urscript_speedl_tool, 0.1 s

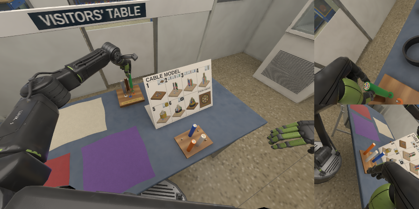R 471 404 140, 0 100 0, -98 0 18, 96, tips 15 -12 123, 21 106 124, 4 106 125, -13 107 122, -28 104 102. L -181 441 618, -1 100 -1, -13 -1 -99, 6, tips 16 -32 125, 15 -62 126, 7 -45 62, -10 -43 56, -22 -41 51. Base. Head 5 50. Camera 1405, 0 77 64, 100 0 0

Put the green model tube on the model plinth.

speedl(in_tool([0.000, 0.000, 0.000, 0.00, 0.00, 0.00]), a=5) # right
rq_move(0) # right
set_thumb([0.000, 0.000, 0.000]) # right
set_index([0.000, 0.000, 0.000]) # right
set_middle([0.000, 0.000, 0.000]) # right
set_ring([0.000, 0.000, 0.000]) # right
set_little([0.000, 0.000, 0.000]) # right
speedl(in_tool([0.007, 0.008, 0.019, 0.00, 0.00, 0.00]), a=5) # left
rq_move(255) # left
set_thumb([0.000, 0.000, 0.000]) # left
set_index([0.000, 0.000, 0.000]) # left
set_middle([0.000, 0.000, 0.000]) # left
set_ring([0.000, 0.000, 0.000]) # left
set_little([0.000, 0.000, 0.000]) # left
set_base([0.000, 0.000, 0.00])
set_head([0.00, 0.00])
